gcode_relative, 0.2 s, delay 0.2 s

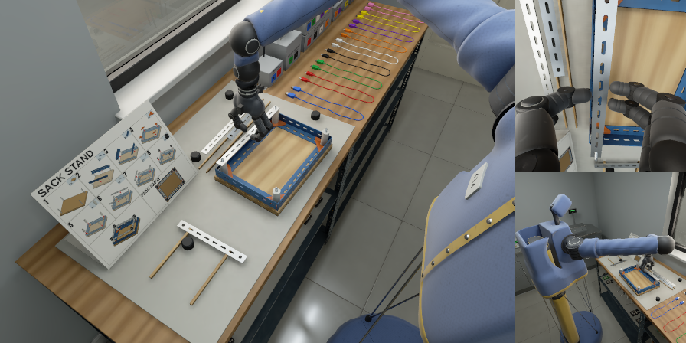R 726 -394 97, 0 0 -100, -97 26 0, 26, tips 0 -25 159, 15 24 161, -15 24 160. Base. Camera 369 443 987, 24 -59 -77, -94 -35 -2

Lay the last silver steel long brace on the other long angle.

G91 G1 X4.3 Y-2.2 Z24.6 A0.3 B-0.5 C0.0 S66.1
M100 (thumb) 0.0 -10.2 14.8
M100 (index) 0.0 3.5 9.7
M100 (middle) 0.0 3.5 9.7
